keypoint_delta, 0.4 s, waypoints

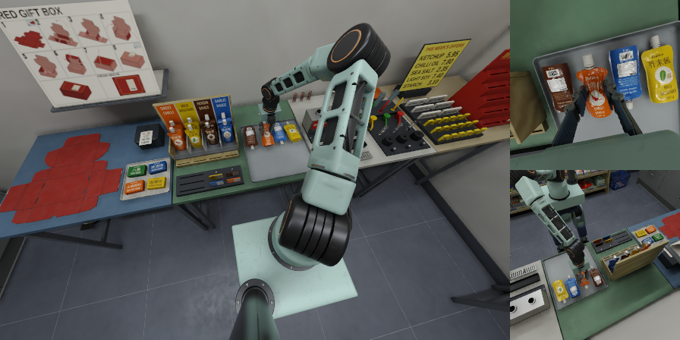R 61 696 650, -3 99 16, 97 -1 24, 37. Base. Camera 759, 0 87 50, 100 0 0

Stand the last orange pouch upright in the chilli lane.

R509492458490486549481487548 B500500500
